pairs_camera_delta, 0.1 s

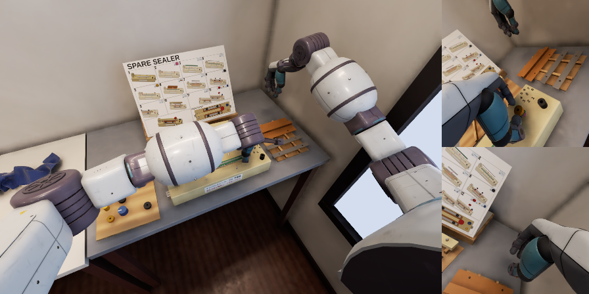R 229 -244 883, 0 66 75, -31 -72 63, 21, tips 21 37 154, 33 79 154, 9 79 155. L 89 21 786, 0 67 75, -2 75 -67, 15, tips 25 -33 134, 26 -80 135, 9 -55 93. Base. Head -24 48. Camera 1497, 0 -66 -75

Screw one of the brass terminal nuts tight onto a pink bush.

R: position x=-1 y=+0 z=+1 rotation rx=+0.0 ry=+0.1 rz=-0.1 thumb thumb_x=+0 thumb_y=-1 thumb_z=+0 index index_x=+0 index_y=+0 index_z=+0 middle middle_x=+0 middle_y=+0 middle_z=+0 | L: position x=+3 y=+13 z=-10 rotation rx=-0.1 ry=+0.3 rz=-0.2 grip=-3 thumb thumb_x=-1 thumb_y=-3 thumb_z=-1 index index_x=+0 index_y=+0 index_z=-1 middle middle_x=+0 middle_y=+0 middle_z=-1 | base forward=+0 left=+0 turn_left=+0.1
